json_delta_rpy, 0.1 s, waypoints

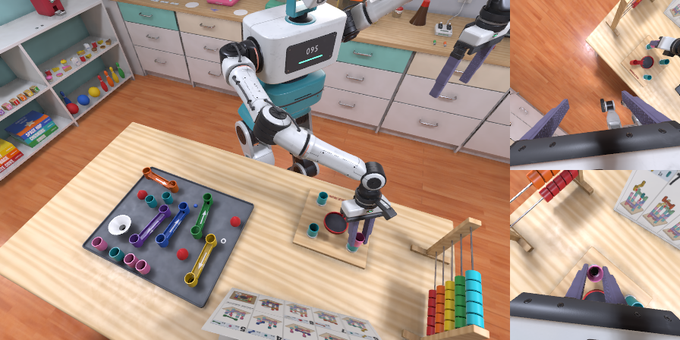R 653 -135 86, 28 -10 -96, -34 -94 0, 33. L 496 245 439, 0 0 -100, 0 -100 0, 128. Base. Camera 796 -585 899, -54 30 -78, 50 87 -2

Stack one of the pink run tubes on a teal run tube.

{"right": {"position": {"x": -0.1, "y": -0.2, "z": -2.4}, "rotation": {"roll": 0.1, "pitch": 0.1, "yaw": 0.0}, "grip": 0.37}, "left": {"position": {"x": 0.4, "y": -0.1, "z": -0.3}}, "base": {"forward": -0.2, "left": 0.4, "turn_left": 0.0}}
